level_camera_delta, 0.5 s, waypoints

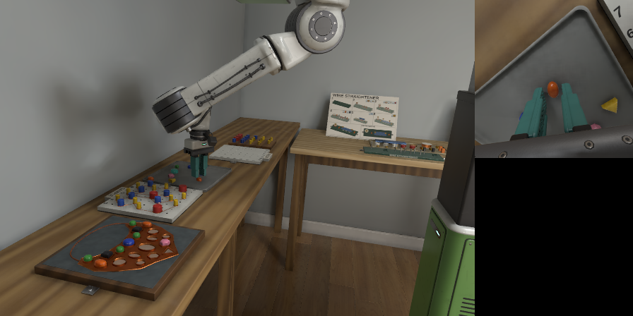R -116 397 1207, 0 100 0, -71 0 -70, 24. Base. Camera 431, 1 27 96, 100 -5 0

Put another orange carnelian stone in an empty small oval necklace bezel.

R501514501500500500476 B500500500
